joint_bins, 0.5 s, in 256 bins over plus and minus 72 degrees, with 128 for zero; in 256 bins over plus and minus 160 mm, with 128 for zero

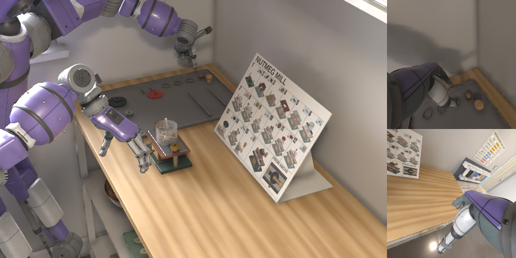R joints 91 51 -60 127 -123 97 -115, 459 -154 272, -2 0 -100, 100 0 -2, 96, tips 15 -12 123, 21 106 124, 4 106 125, -13 107 122. L joints 48 87 -57 71 54 -74 140, 285 739 84, 19 22 -96, 73 -69 -1, 20, tips 15 -23 124, 15 -71 125, 6 -43 74, -10 -41 66. Torso joints 489. Base. Camera 1050 -1219 1120, -31 79 -54, 93 36 0

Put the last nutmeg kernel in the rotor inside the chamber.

134 128 131 132 130 131 130 255 128 128 128 128 128 128 128 128 128 128 128 128 130 133 128 132 131 129 130 53 128 128 128 128 128 128 128 128 128 128 128 128 113 128 128 128
